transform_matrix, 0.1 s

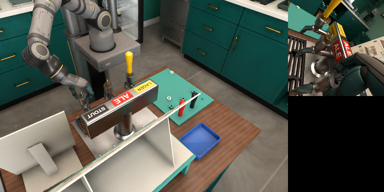R 419 -294 214, 0 0 -100, 67 74 0, 28, tips 12 16 105, 20 57 105, 5 58 105. Base. Camera 968 -458 747, -54 46 -71, 63 77 2
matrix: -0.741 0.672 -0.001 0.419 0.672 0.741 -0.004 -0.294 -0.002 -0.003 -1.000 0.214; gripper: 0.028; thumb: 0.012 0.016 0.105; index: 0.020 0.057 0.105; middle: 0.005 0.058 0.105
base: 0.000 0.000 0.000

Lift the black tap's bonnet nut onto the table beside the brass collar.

matrix: -0.740 0.672 -0.001 0.419 0.672 0.740 -0.003 -0.294 -0.002 -0.003 -1.000 0.235; gripper: 0.014; thumb: 0.013 0.034 0.101; index: 0.019 0.049 0.103; middle: 0.005 0.050 0.103
